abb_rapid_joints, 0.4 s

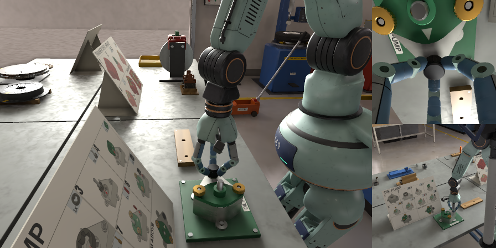R joints -26 25 129 -8 21 70, 319 166 80, 0 0 -100, 81 -59 0, 22, tips 0 -19 146, 17 9 145, -16 9 146. Torso joints 292. Base. Camera 416 678 456, -5 -89 -45, -100 4 2
MoveAbsJ [-26.2,24.6,129.2,-8.3,20.6,69.8], vmax, fine, tool0;
g_MoveTo 21.5;
Set_thumb [0.0,-18.7,145.7];
Set_index [16.8,9.3,145.3];
Set_middle [-15.8,9.5,145.8];
Set_torso [292.4];
Set_base [0.0,0.0,0.0];

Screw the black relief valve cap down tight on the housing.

MoveAbsJ [-26.2,24.5,129.0,-8.0,20.8,93.6], vmax, fine, tool0;
g_MoveTo 6.9;
Set_thumb [0.0,3.6,133.4];
Set_index [-10.3,-5.3,127.0];
Set_middle [11.3,-8.3,125.7];
Set_base [0.0,0.1,0.0];
